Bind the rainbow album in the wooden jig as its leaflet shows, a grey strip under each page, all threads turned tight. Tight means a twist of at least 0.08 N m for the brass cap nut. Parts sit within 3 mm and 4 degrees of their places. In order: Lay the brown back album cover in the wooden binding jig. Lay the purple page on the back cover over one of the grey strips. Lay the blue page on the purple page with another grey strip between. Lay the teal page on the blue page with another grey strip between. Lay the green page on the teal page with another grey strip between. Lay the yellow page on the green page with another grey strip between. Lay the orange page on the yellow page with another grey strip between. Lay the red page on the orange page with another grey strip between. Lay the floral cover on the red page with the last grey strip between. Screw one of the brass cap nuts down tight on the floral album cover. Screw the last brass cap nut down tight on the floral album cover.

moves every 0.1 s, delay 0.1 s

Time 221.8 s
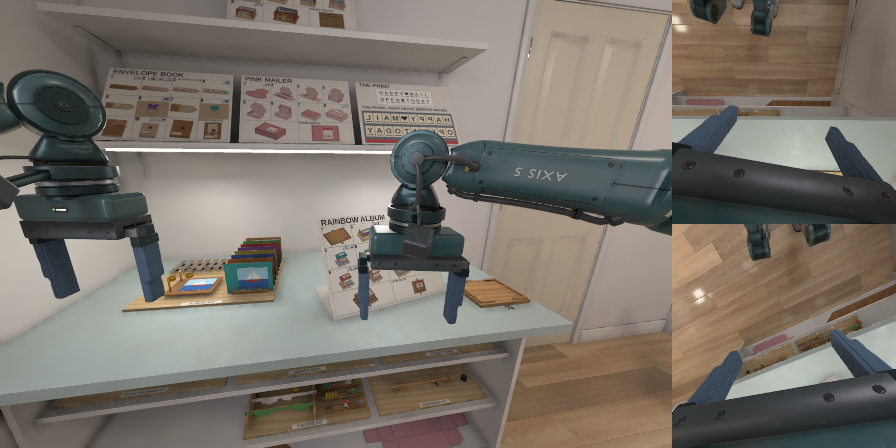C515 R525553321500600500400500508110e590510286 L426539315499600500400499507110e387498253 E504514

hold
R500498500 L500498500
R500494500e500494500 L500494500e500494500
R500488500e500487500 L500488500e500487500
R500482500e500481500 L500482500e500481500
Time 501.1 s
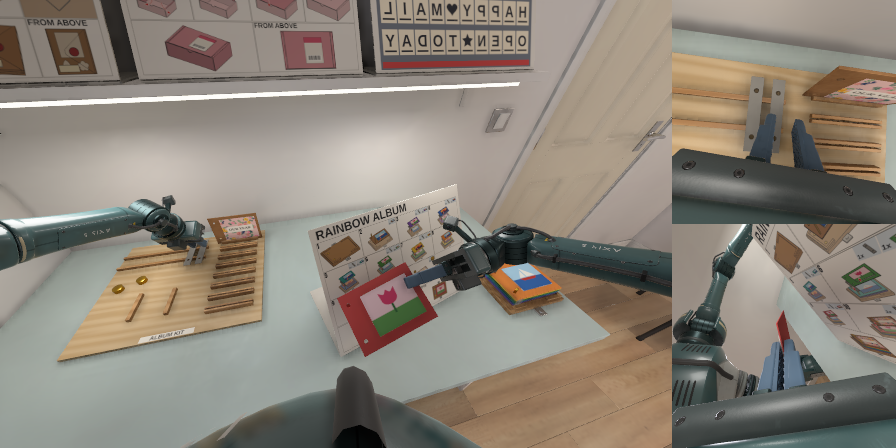C539 R537593315405523478509586550004e624547270 L390625382493587549599499515021e382546287 E504539

R535526500489504499500 L494507507501494500500
R524519500492503499500 L497503503500497500500
R513511500
R506505500498500500500
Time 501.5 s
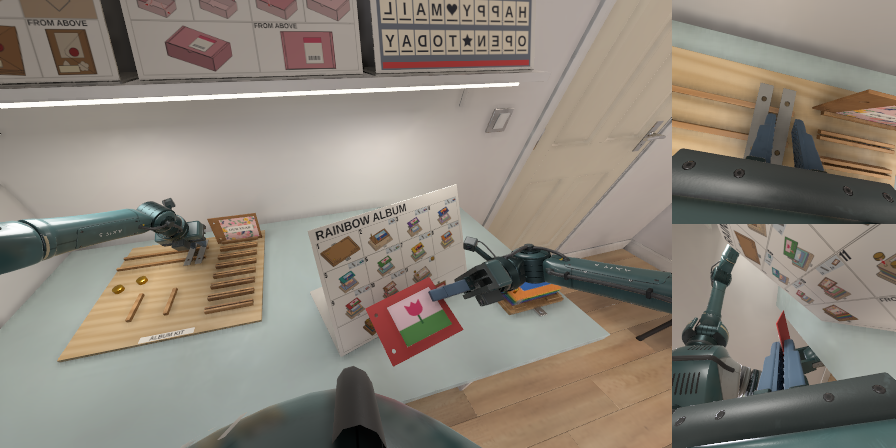C539 R547601315404521479511591539003e624549268 L388627384491587549598499521021e384548289 E504539

R502501500499500500500
R500500500
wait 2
L500502499
L501505499
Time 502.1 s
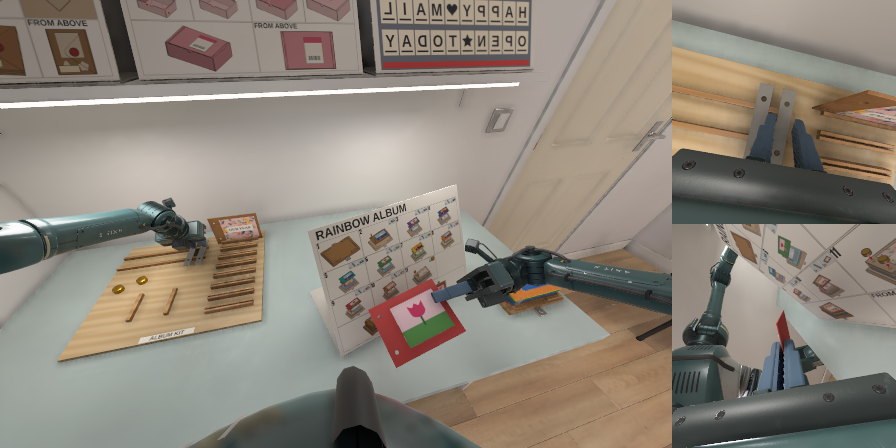C539 R548601315404521479511592539003e624550268 L388627384491587549598499521021e384548289 E504539

L501509499
L501511499
L500511499
L500508500
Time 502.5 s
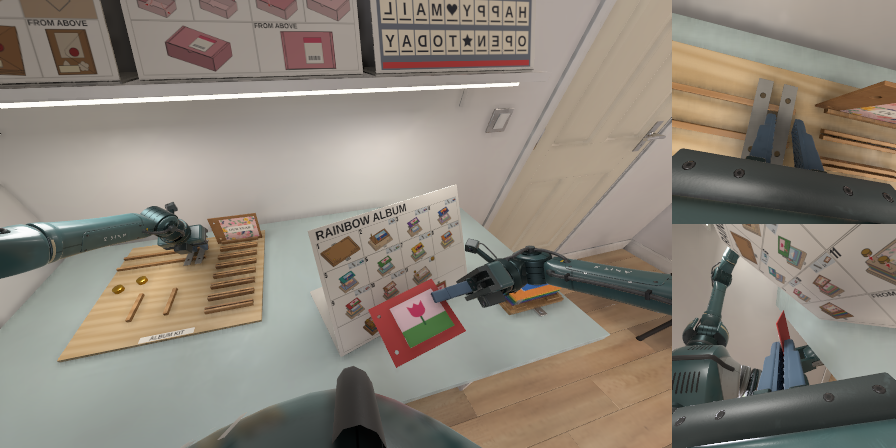C539 R548601315404521479512592539003e624550268 L388631384491587549598499521021e385549290 E504539

L500505500
hold
hold
L500500500500500500487
hold
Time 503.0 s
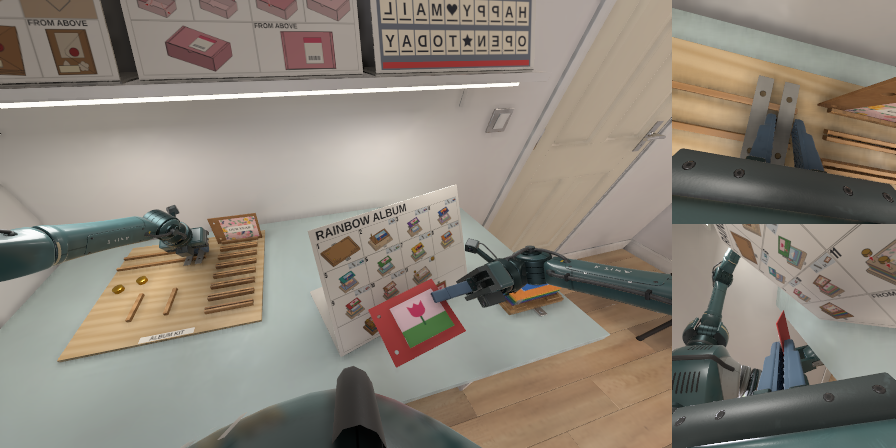C539 R548601315404521479511592539003e624550268 L388633384491587549598499521021e385550290 E504539

hold
hold
hold
hold
R509500503497501500500 L500497500
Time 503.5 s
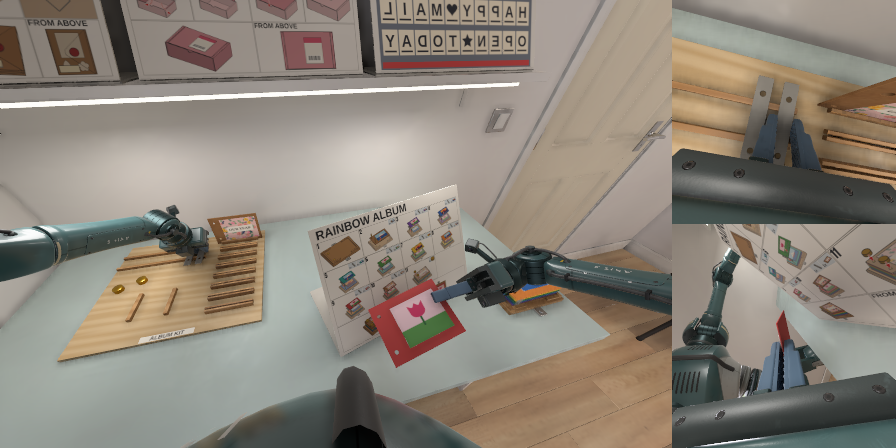C539 R548601315404521479511592539004e624550268 L388633384491587549598499521018e385550290 E504539

R520500507494502500500 L500493500
R536500512490504500500 L500485500
R546499516487505500500 L500476500500501500500
R547499516486505500500 L500462500
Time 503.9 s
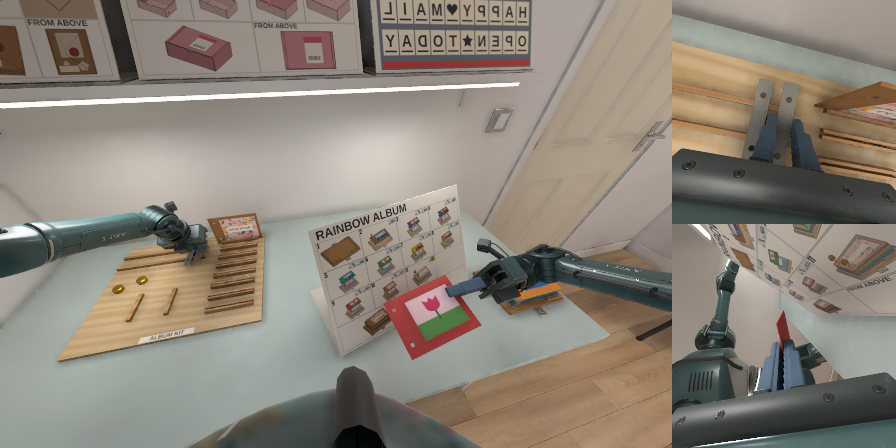C539 R562601320403518482513596525004e624550268 L388626384491587549598499520018e384547289 E504539

R541500514487505500500e495502509 L501452500500501500500
R528500510491503500500 L505450498500501500500
R516500506495502500500 L510452495500502500500
R507501502 L518459490
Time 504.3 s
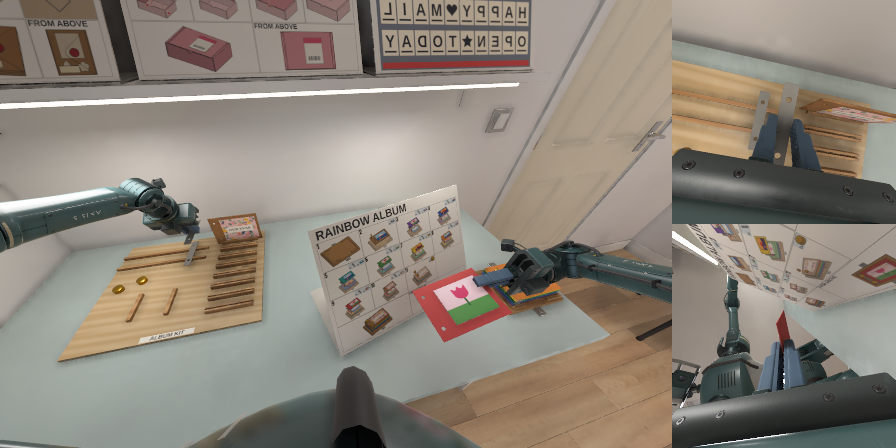C539 R575601324402516485514598511004e623551270 L390606383492586550598499518018e379540284 E504539

R502500500 L527465485499501500500e494485490
L536472480499501501500e495487491
L542478477e496489492
L545482475500501500500e498490495
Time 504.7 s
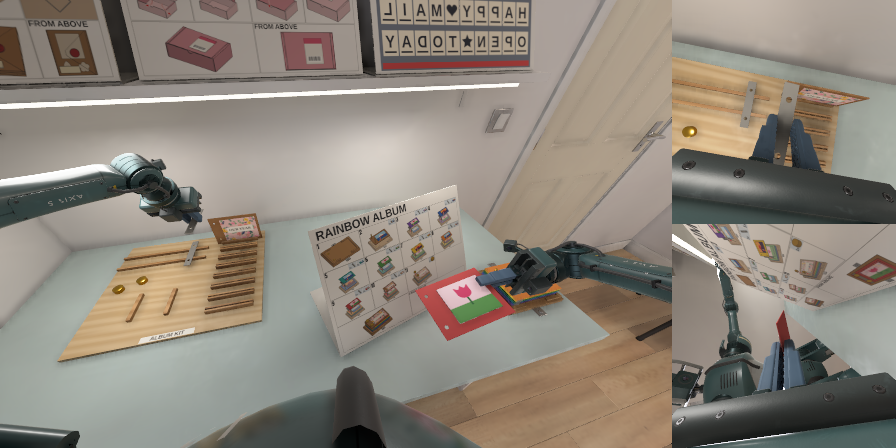C539 R576601324402516485514598510004e623551271 L405593375492586550599500517018e377535280 E504539

L546482474500502500500e499492497
L547482474e502493502
L547482474499501500500e505490506
L547482474499502500500
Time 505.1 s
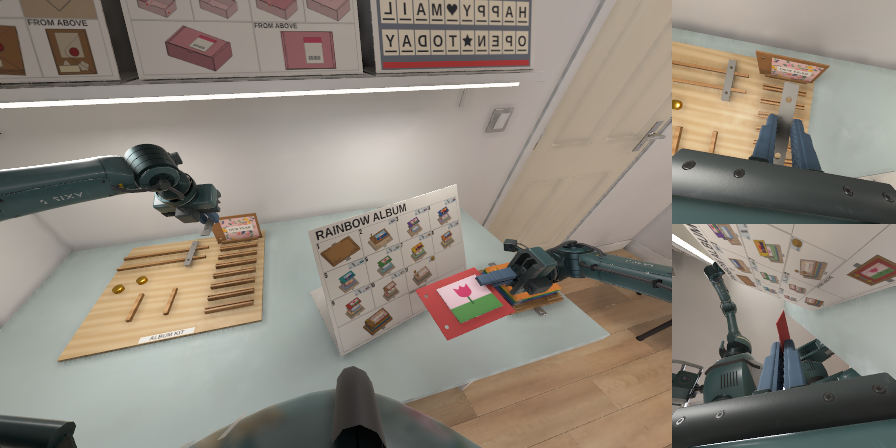C539 R576601324402516485514598511004e623551270 L424585363493586550599499515018e378531281 E504539

L547482473
L547482474500501500500
L546482475500501500500
L546482474
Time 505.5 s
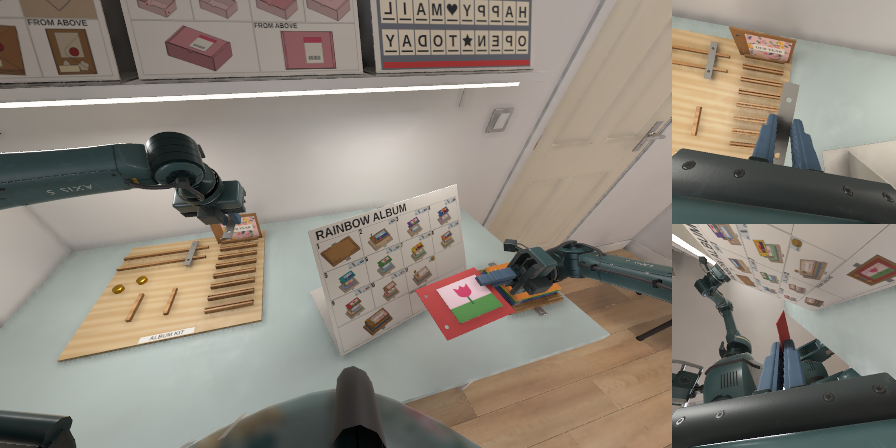C539 R576601324402516485514598511004e623551270 L444577352494586550599499513018e383526286 E504539

L546482474499502500500e524481520
L546481475e529478521
L546481475500501501500
L546482474500501500500
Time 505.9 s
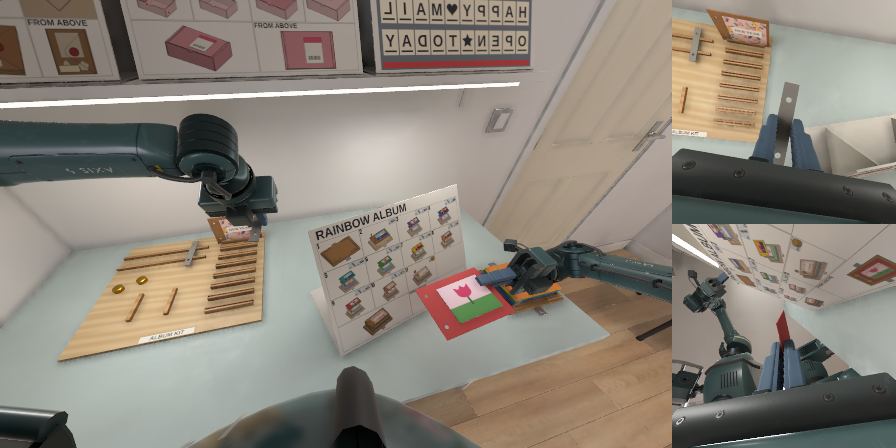C539 R576601324402516485514598511004e623551270 L464569341494586550599500511018e394518295 E504539

L546482474500502500500
L546481474
L547482475500501500500e544477514
L547483475500501500500e546477510
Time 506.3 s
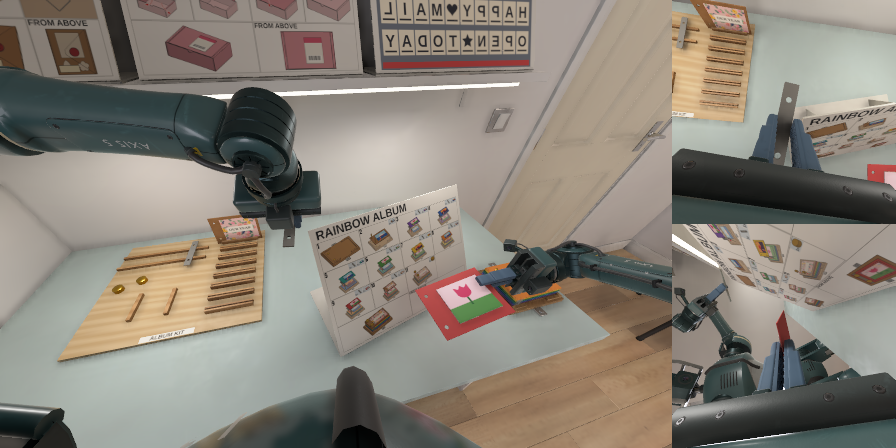C539 R576601324402516485514598511004e623551270 L484562329495586550600500510018e412509303 E504539

L545486475500502500500e546481508
L541495477e543488507
L537506480500501500500
L532521483500501500500
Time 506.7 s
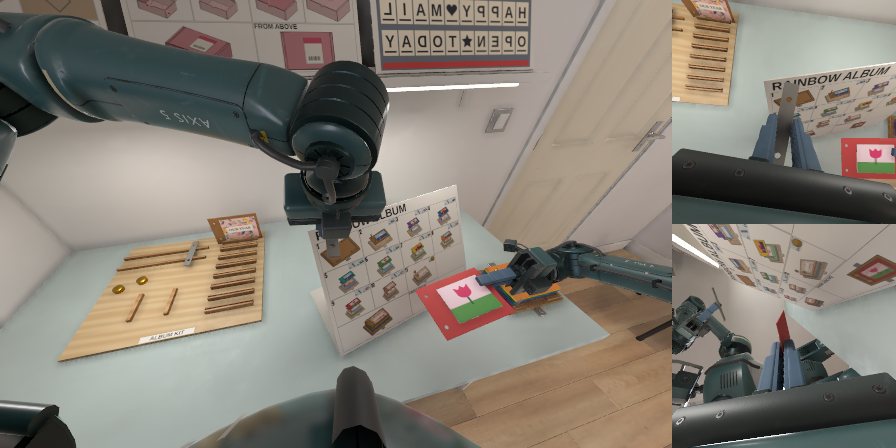C539 R576601324402516485514598511004e623551271 L502560319496587550600500508018e431503306 E504539

L527533485500502500500
L523543487
L522548488500502499500
L521550488
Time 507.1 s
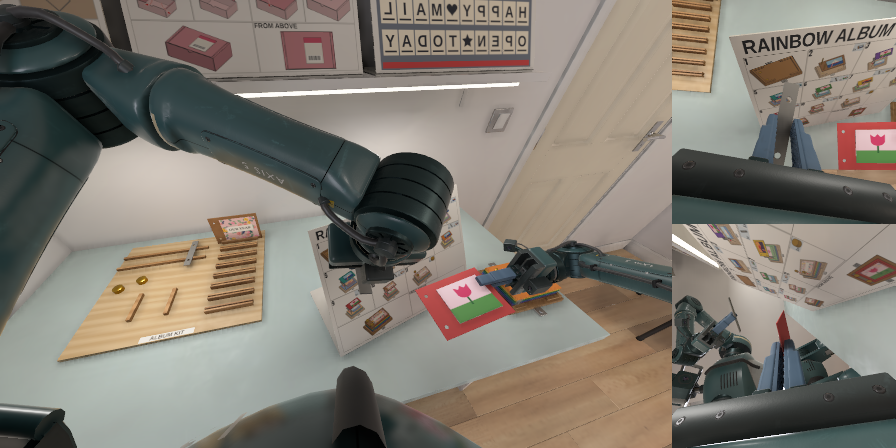C539 R576601324402516485514598511004e623551270 L512574314497587550600500506018e442507309 E504539

L521551488
L520549489500501500500
L518545490500502500500e531523501
L514534492
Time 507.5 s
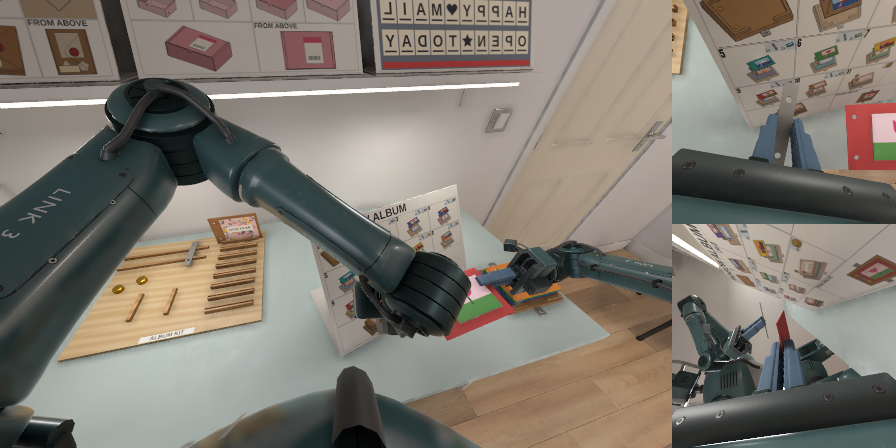C539 R576601324402516485514598511004e623551270 L521598309498587550600500504018e460521312 E504539

L510523494
L505512496
hold
L500500500
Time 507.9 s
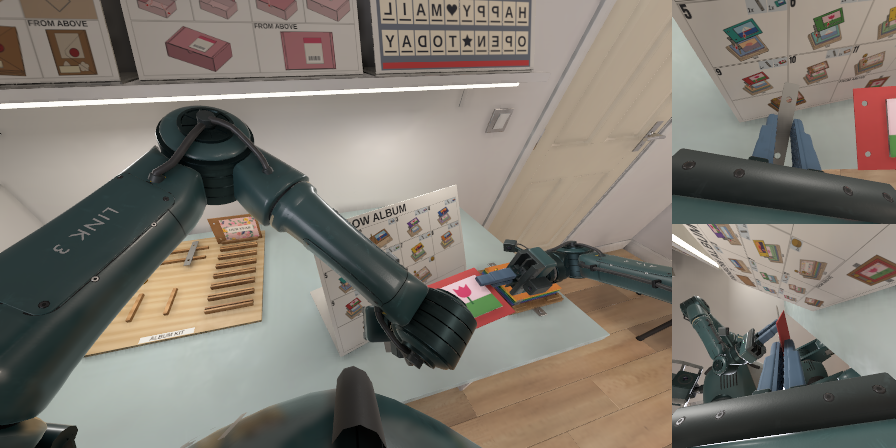C539 R576601324402516485514598511004e623551270 L524604307498587550600500503018e465525311 E504539

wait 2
B500499500
B500497501
B501494502
B502491502
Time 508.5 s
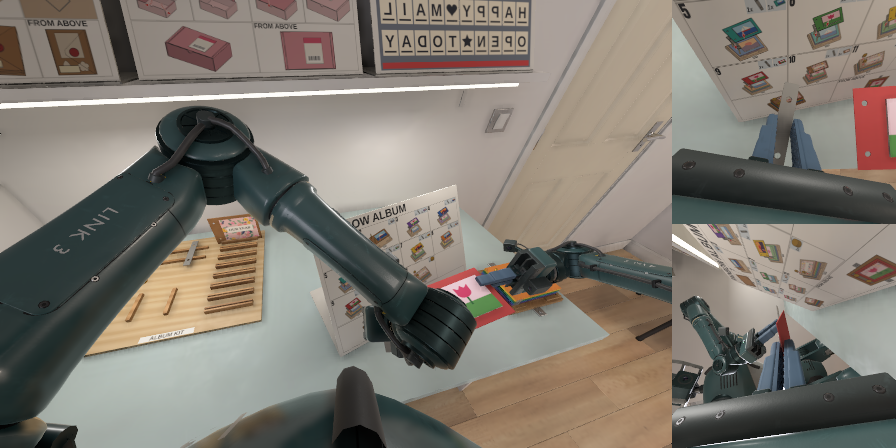C539 R576601324402516485514598511004e623551271 L524604307498587550600500503018e465525312 E504539

B502488503
B502485504
B503482505
B503479505
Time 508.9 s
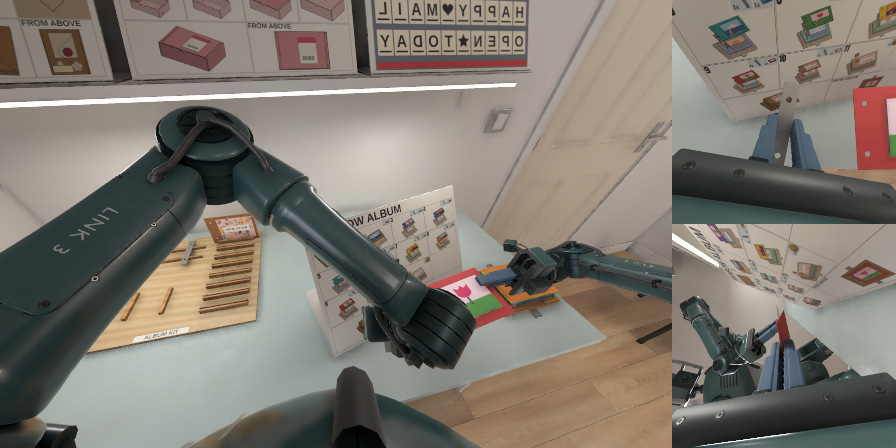C539 R576601324402516485514598511004e624551271 L524604307498587550600500503018e466525312 E504539

B504477505
B504475506
B504472507
B504470508
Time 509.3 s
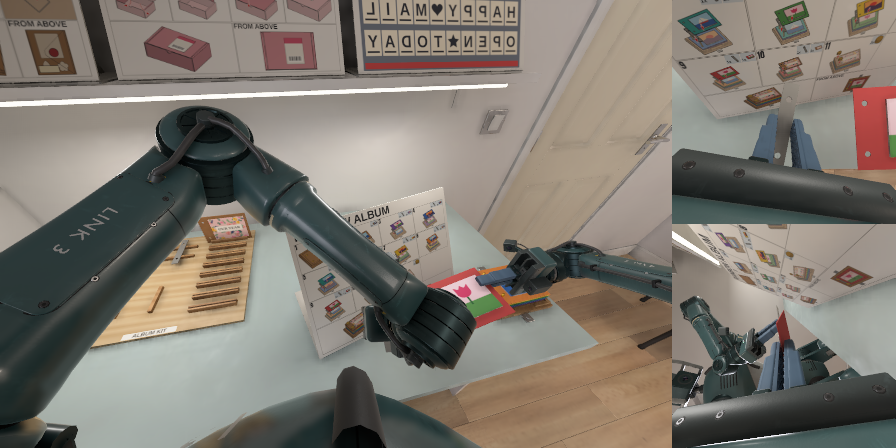C539 R576601324402516485514598511004e624551271 L524604307498587550600500503018e466525311 E504539

B505468508
B506466509
B506464509
B506463510
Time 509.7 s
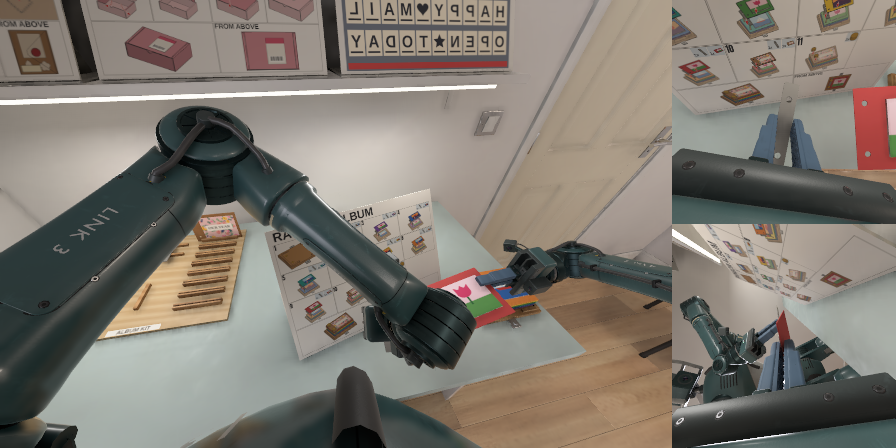C539 R576601324402516485514598511004e625551271 L524604307498587550600500503018e466525311 E504539

B506462510
B506461510
B506460510
B507460510
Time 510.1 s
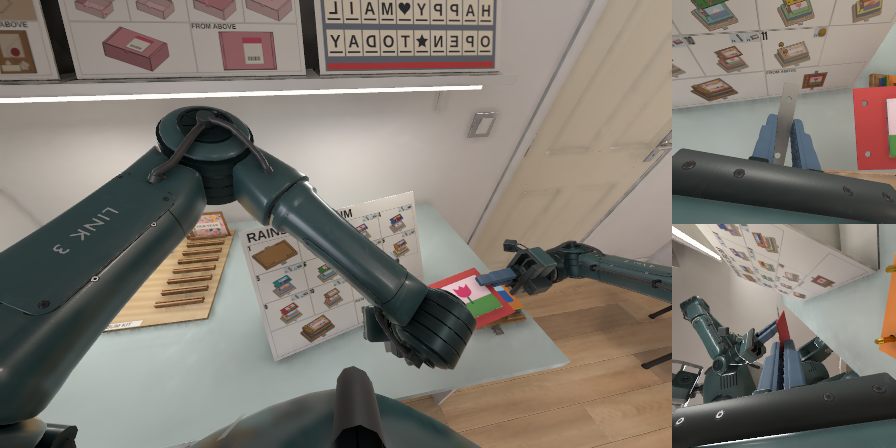C539 R576601324402516485514598511004e623551270 L524604307498587550600500503018e465525311 E504539

B507460510
B506460510
B506460510
B506460510
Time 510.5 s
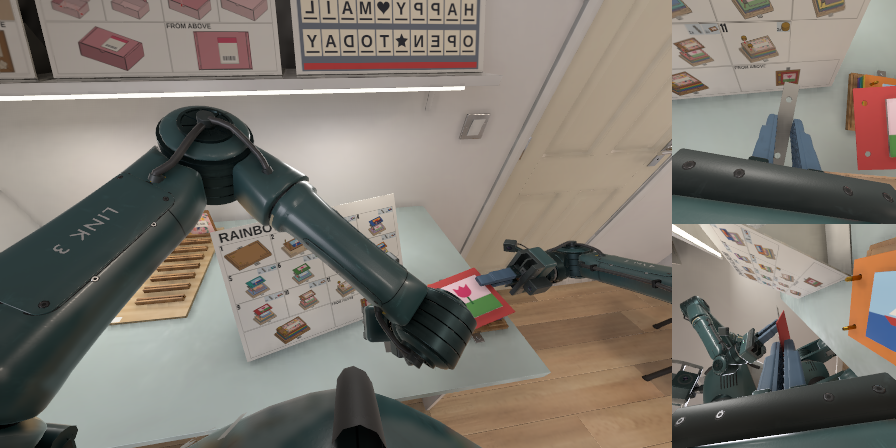C539 R576601324402516485514598511004e625551271 L524604307498587550600500503018e467525311 E504539

B506461510
B506462510
B506464509
B506465509
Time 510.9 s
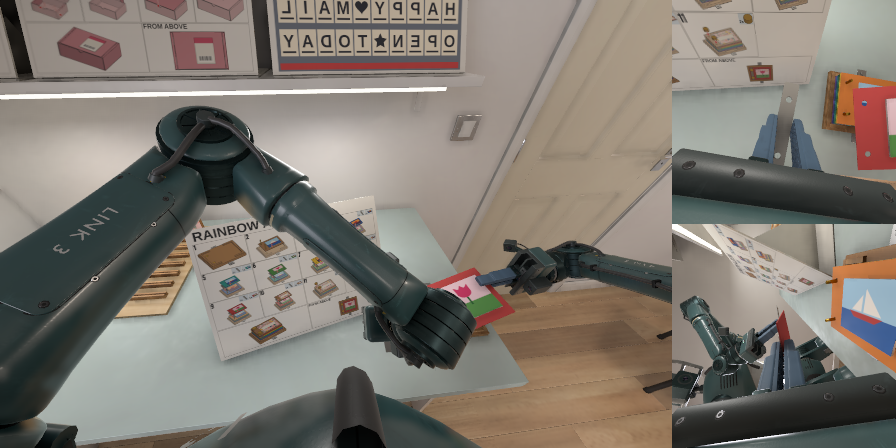C539 R576601324402516485514598511004e624551271 L524604307498587550600500503018e466525312 E504539

B505466508
B505468508
R500500500 B505471507
B505473507
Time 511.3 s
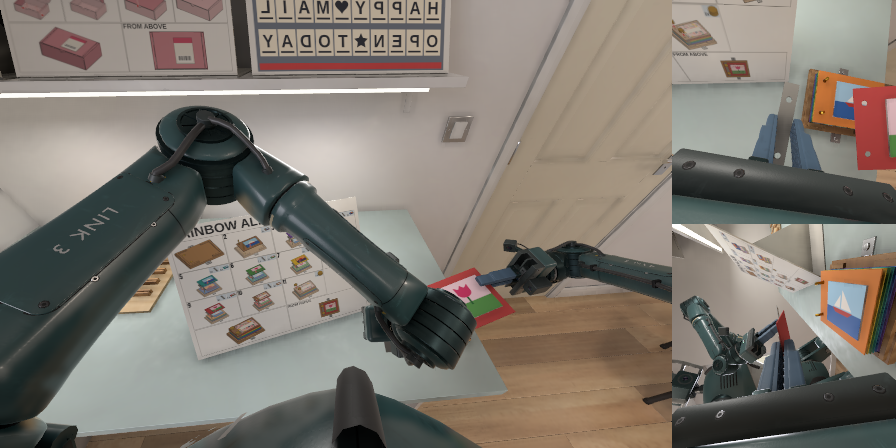C539 R575601325402516485514598511004e624551271 L524604307498587550600500503018e466525312 E504539

B504475507
B503478506
B503480505
B502483504
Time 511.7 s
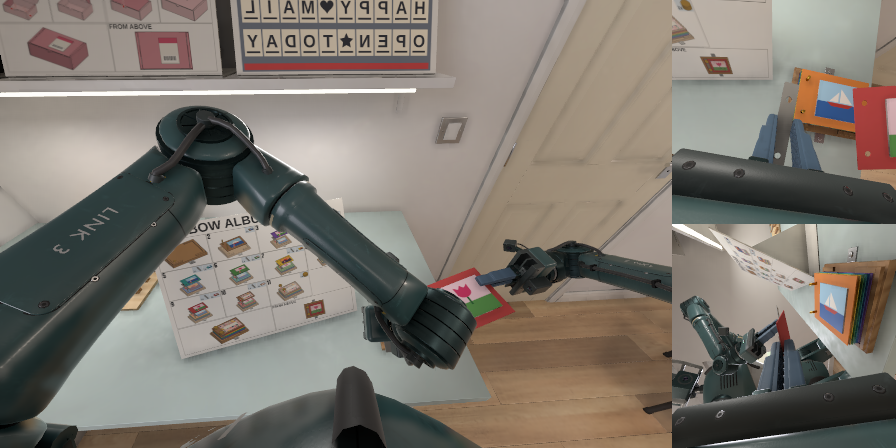C539 R575601325402516485514598511004e623551271 L524604307498587550600500503018e465525312 E504539

B502486503
B502489503
B502492502
B501495501
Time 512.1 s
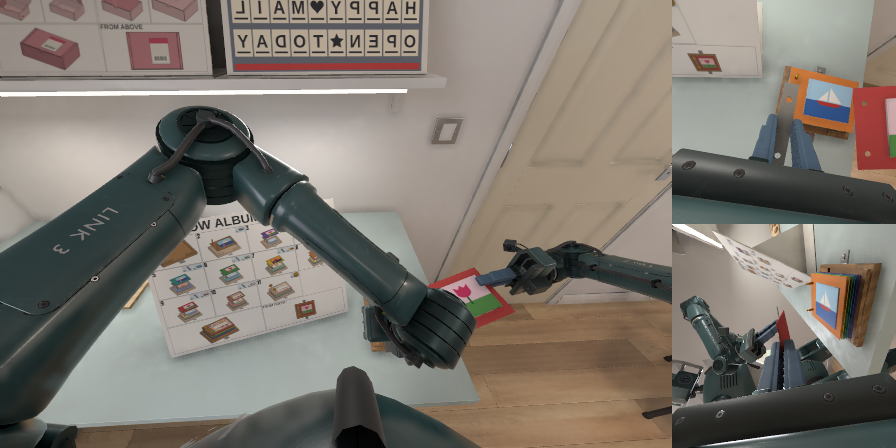C539 R575601325402516485514598511004e622551271 L524604307498587550600500503018e465525312 E504539

hold
hold
hold
hold
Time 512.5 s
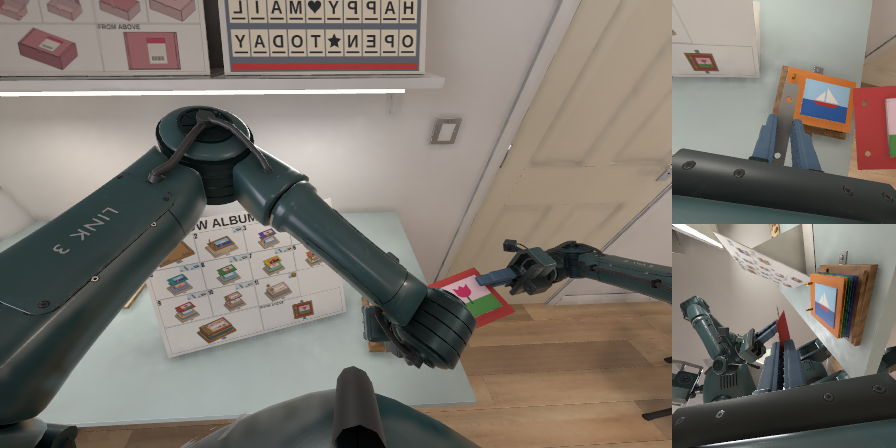C539 R576601325402516485514598511004e623551271 L524604307498587550600500503018e465525311 E504539

hold
R503507502498500500500 L499507507
R507515504497501500500 L498515515
R511525508495502500500 L497525525
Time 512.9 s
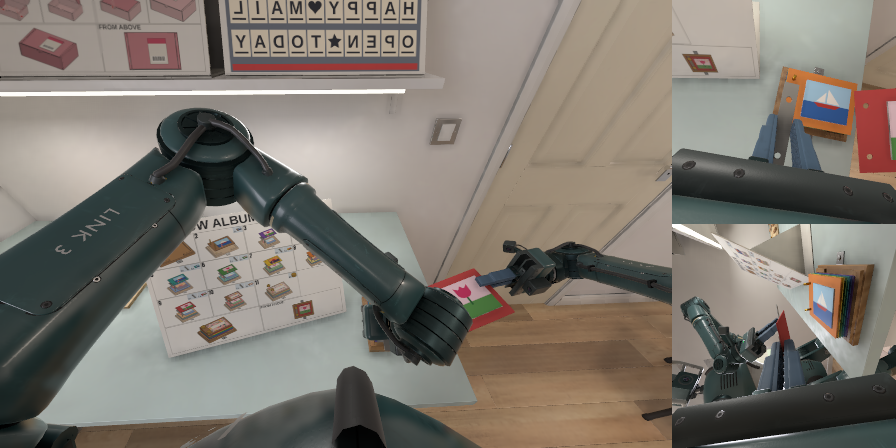C539 R577604325402515485514599508004e621554272 L524607310498587550600500503018e464526312 E504539

R514529509494502500500 L497531531
R511525507495501500500 L497528528
R507516505497501500500 L497520520
R503507502 L498511511
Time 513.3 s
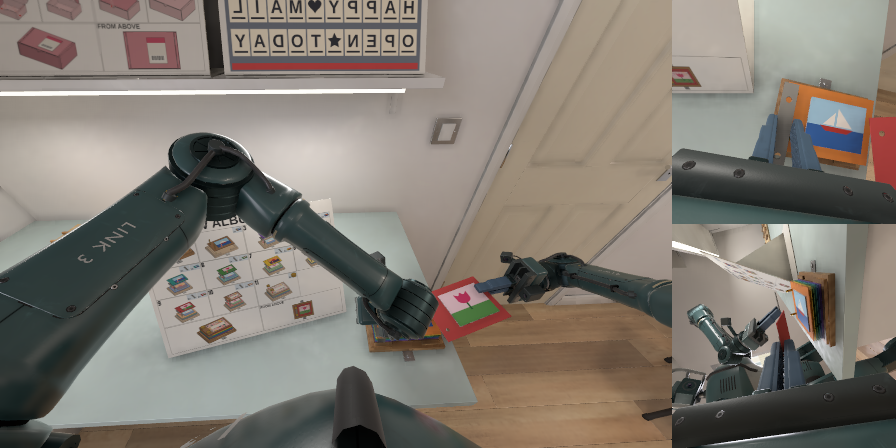C539 R582614328402514486514599501004e614563278 L522618321498587550600500503018e461533314 E504539

hold
hold
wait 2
L503501501
L506503503
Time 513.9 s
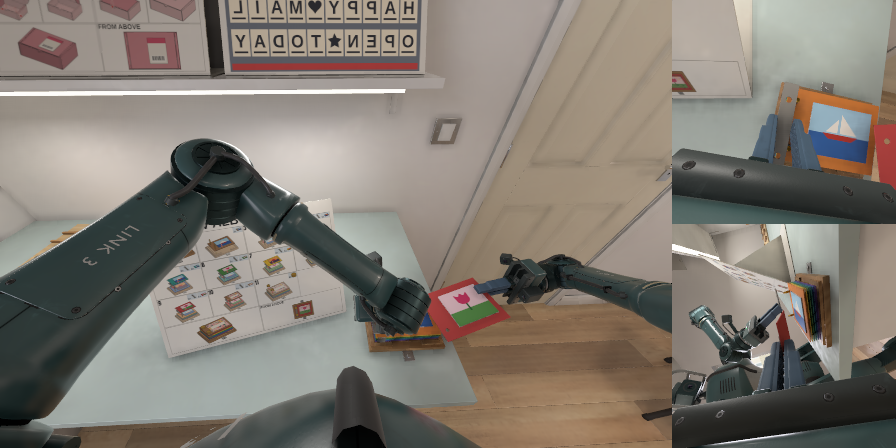C539 R582615328402514486515599501004e613564279 L522619323498586550600500503018e461534314 E504539

L508506504
L508508504
L506509503
L503509501
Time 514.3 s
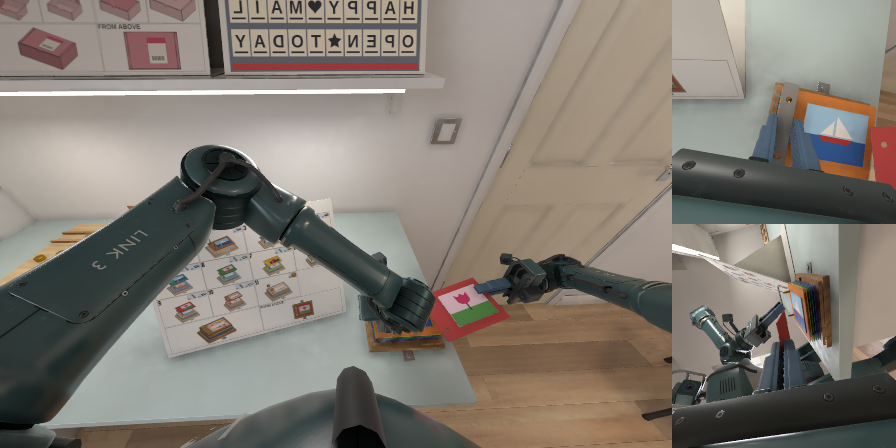C539 R582615328402515486515599501004e613563279 L526622324498587550600500503018e464537313 E504539

L501509500
L500509500
L500507500
L500504500
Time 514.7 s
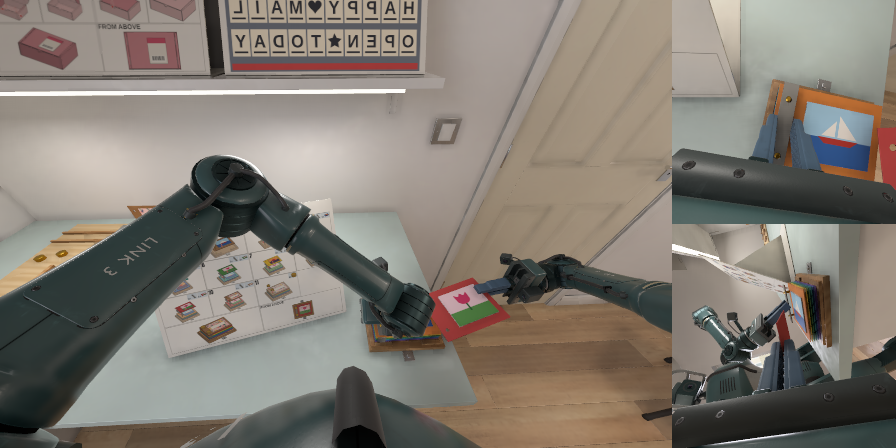C539 R582615328402515486515599501004e613563279 L526626324498587550600500503018e465539313 E504539

hold
hold
hold
L500500500500500500510
L500500500500500500506
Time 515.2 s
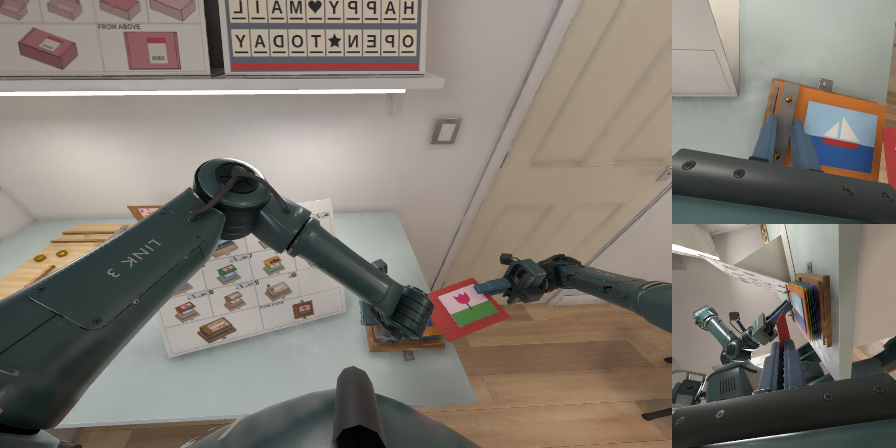C539 R582615328402515486515599501004e613563279 L526626324498586550600500503018e465540313 E504539

hold
hold
L500498500
L500494500e499492500
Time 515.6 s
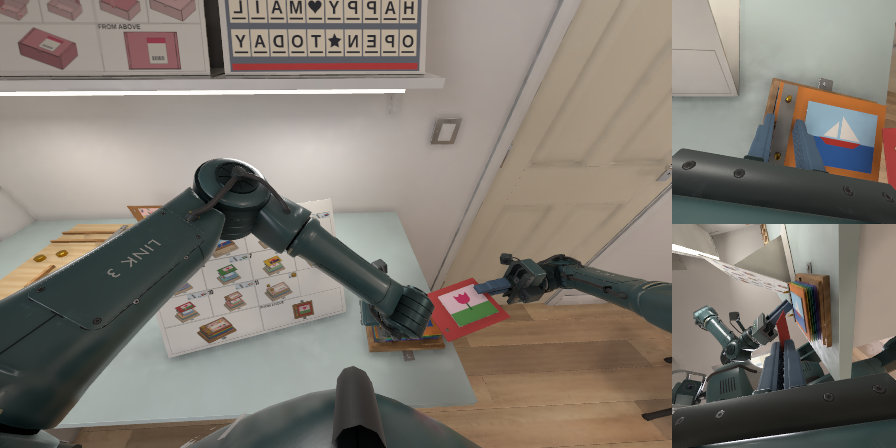C539 R582615328402514486515599501004e613564279 L526626324498586550600500503024e465540313 E504539

R495500501500501500500 L499488499
R486501501500504500500 L499483495
R472502502501508501500 L497480486
R459503503502512501500e516487483 L495480475500499500500
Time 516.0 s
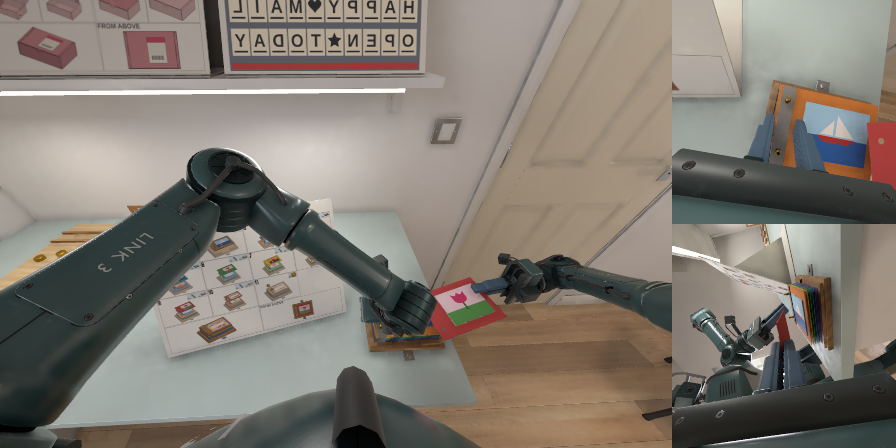C539 R578615329402514490514599500004e617561276 L526620323498586550600500503024e464534313 E504539

R456503503502512500500 L494482470
R464503503501510499500 L495485472
R478502502501507500500 L496491480
R490501501501504500500 L498496490
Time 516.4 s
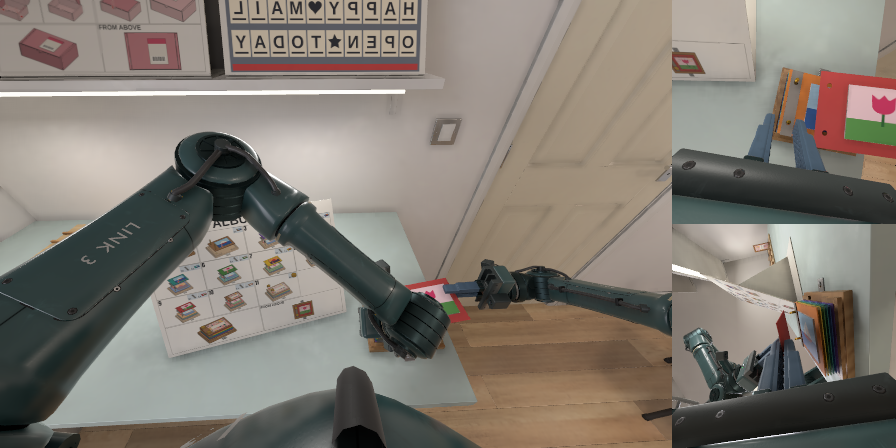C539 R563616330401514504514599501004e620559272 L524614312498587550600500504024e465531313 E504539

L499499497
hold
hold
R496501500
R491502499
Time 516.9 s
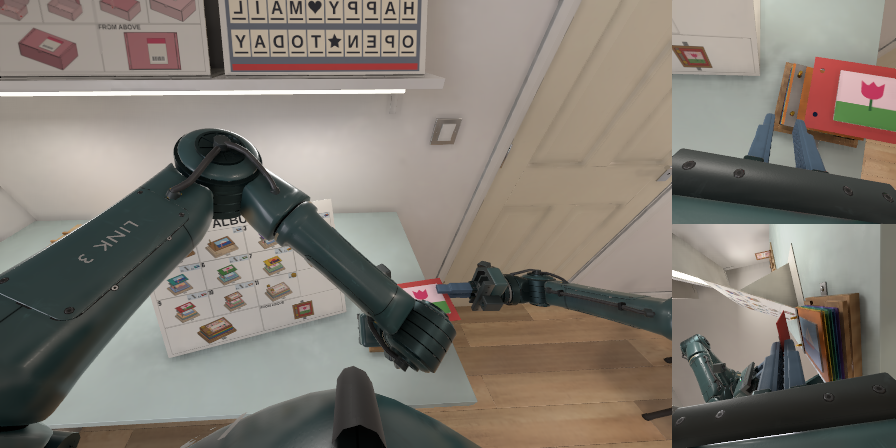C539 R560617330401514508514599501004e621559271 L523613309498587550600500504024e465531312 E504539

R486504498 L500500500
R484506498
R486507498
R491508499
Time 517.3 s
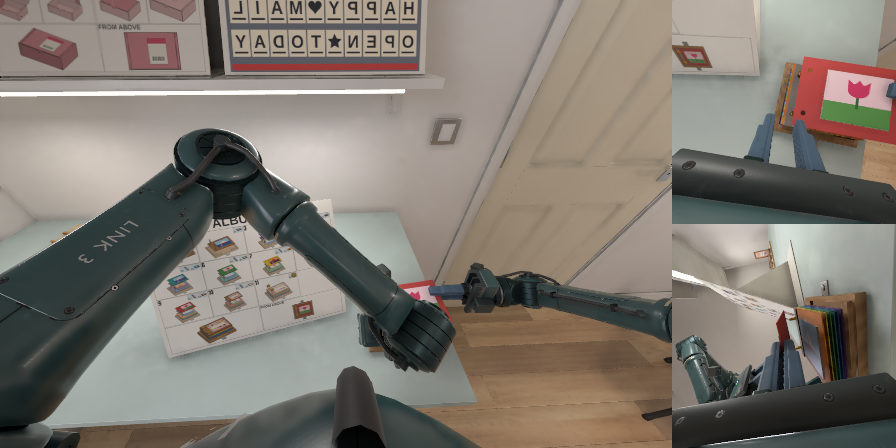C539 R554619329401514507514599501004e620560271 L523613309498587550600500504024e465531312 E504539

R496508500
R499508500
R500507500
R500505500
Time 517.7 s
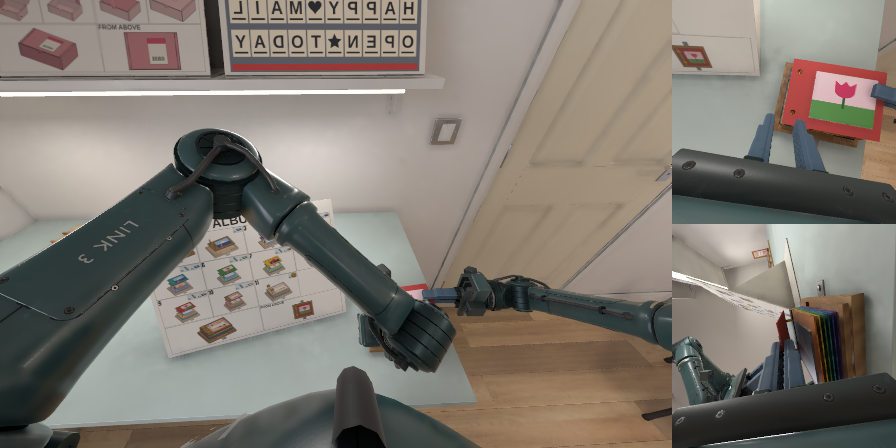C539 R552622329401514507514599501004e619563272 L523613309498587550600500504024e465531312 E504539

hold
hold
hold
R500500500500500500514
